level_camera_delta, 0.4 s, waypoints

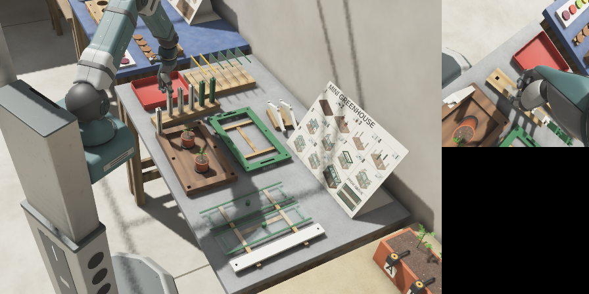R -149 1093 1468, 33 80 -50, -43 60 67, 7, tips 17 45 121, 23 65 95, 5 69 99. Base. Camera 1233, 3 68 73, 100 -5 0

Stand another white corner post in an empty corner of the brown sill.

R520364485500541500493t500511495i500499500m500499500 B500500500
